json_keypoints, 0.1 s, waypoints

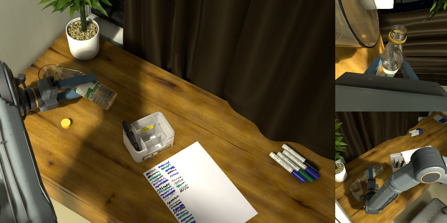R 647 325 106, 84 -53 -13, 2 -22 98, 61. Camera -92 -305 1362, 51 24 -82, 51 -86 6
{"arm": {"points": [546.8, 388.8, 121.7, 646.4, 333.8, 66.1, 647.9, 316.2, 145.4]}}

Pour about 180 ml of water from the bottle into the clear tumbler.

{"arm": {"points": [546.9, 388.5, 119.7, 647.2, 327.8, 78.2, 647.7, 319.3, 143.1]}}
